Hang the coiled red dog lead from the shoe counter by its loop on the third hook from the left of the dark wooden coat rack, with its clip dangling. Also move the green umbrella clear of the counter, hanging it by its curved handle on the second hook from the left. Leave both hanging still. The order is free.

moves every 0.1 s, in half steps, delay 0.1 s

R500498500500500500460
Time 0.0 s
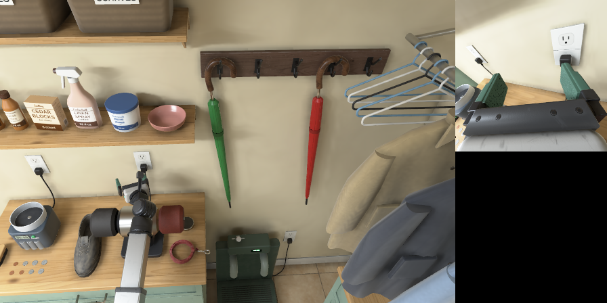C544 R393753473450507586586513549094e418757407

R506494496504502502460
R513486490508504501460
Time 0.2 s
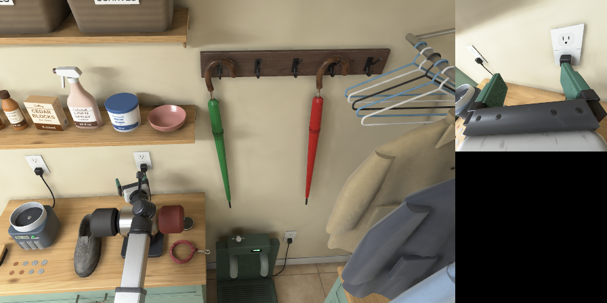C544 R393753472450506586586513549086e418757406

R524478479514508503464
R531468472520514504500
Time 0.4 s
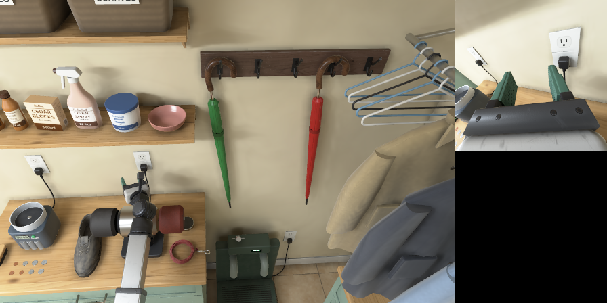C544 R395751471452502588587512548054e419757404

R542462461526518506500
R549458455527522507500
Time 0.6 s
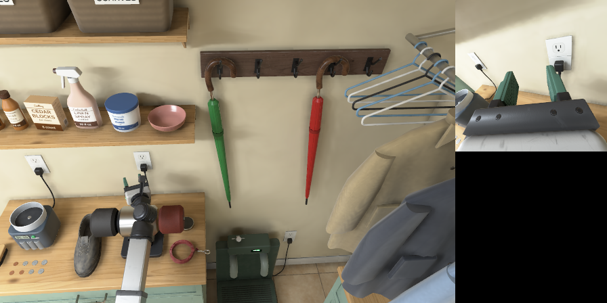C544 R399747467457493590590510543050e420758399

R556460447527526509500
R559464444525530508500
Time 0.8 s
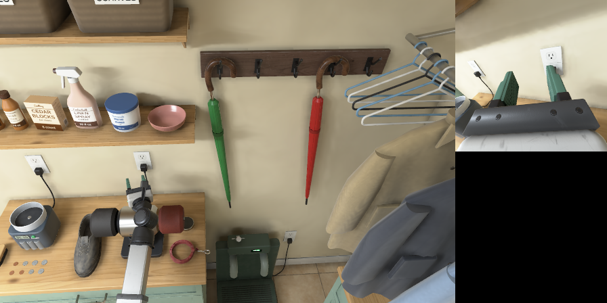C544 R405743462466484592593509536050e421758393

R563472441522534509500
R566480438518536509500
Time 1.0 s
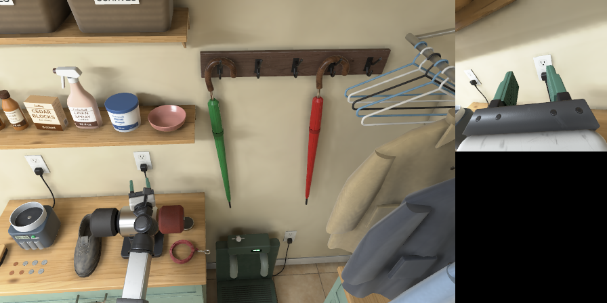C544 R411740456477476594596510526050e422760386

R569488435511538509500
R572496434508538507500
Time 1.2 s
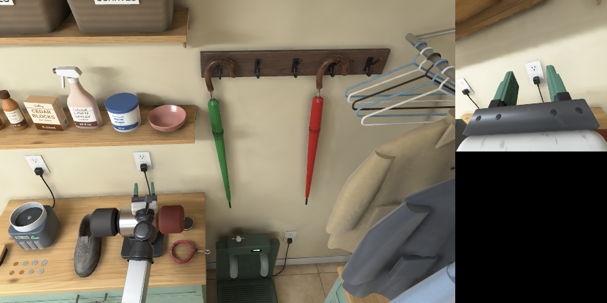C544 R418739450490471595598512514050e423761380

R570502434503538508500
R569508437497536507500
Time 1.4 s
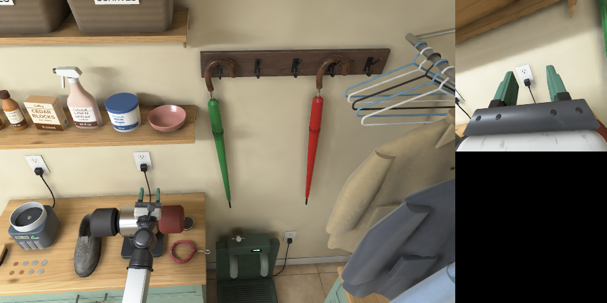C544 R426740443503470595599514501050e423762373

R569508437492536510500
R569512435487534510500
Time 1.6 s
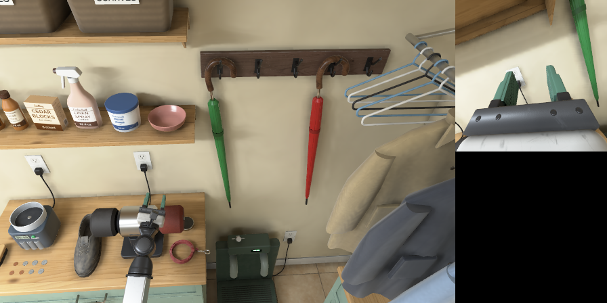C544 R433741437516472595598517489050e424762367

R572514430483534510500
R572516430481534510500
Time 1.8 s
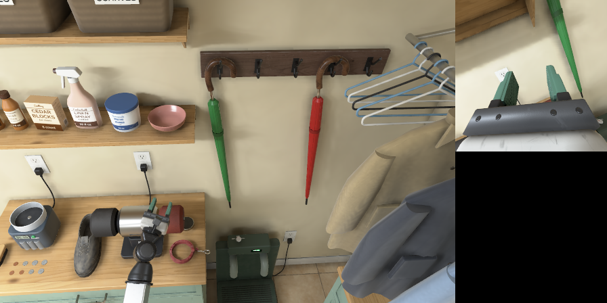C544 R440742430527478594595520477050e425761361

R570522434477530510500
R565536440471526512500
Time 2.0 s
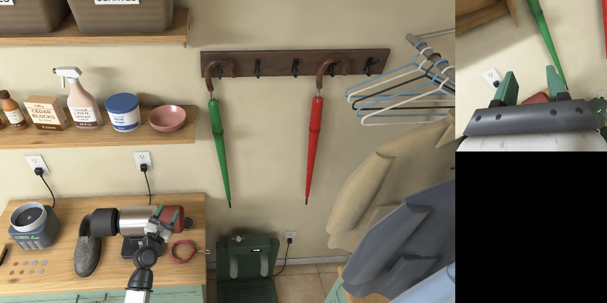C544 R447744423538486591591520465050e427760356

R559550446467522512500
R547566454465516512500
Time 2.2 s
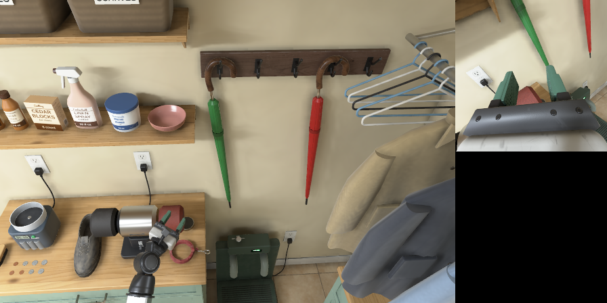C544 R453749418545498589588520456050e429759351

R538582466464512509500
R529598477463508511500
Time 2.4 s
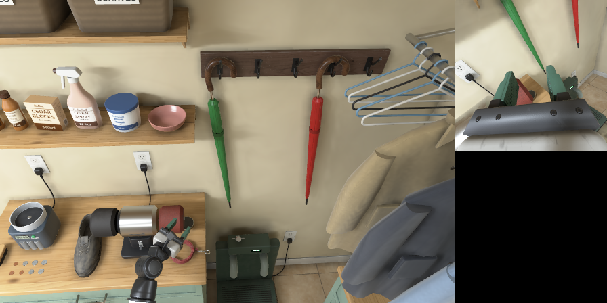C544 R457757414549510587585517450050e431761349

R518610488461504510500
R509618495463502511500
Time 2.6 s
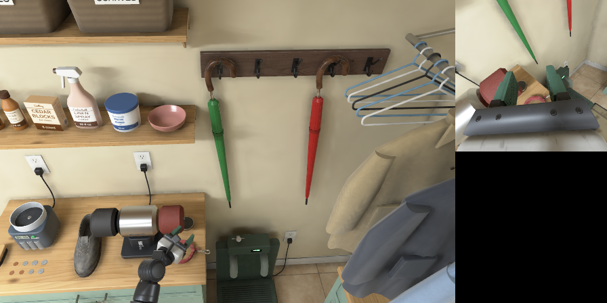C544 R459768412550523584584513447050e433765348

R504620500464500509500
R504618502464498509500
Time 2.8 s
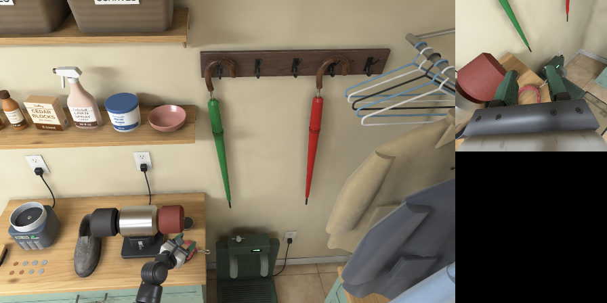C544 R460781412549535580583509445050e433771350

R504612502466496510500
R502598501470496509500
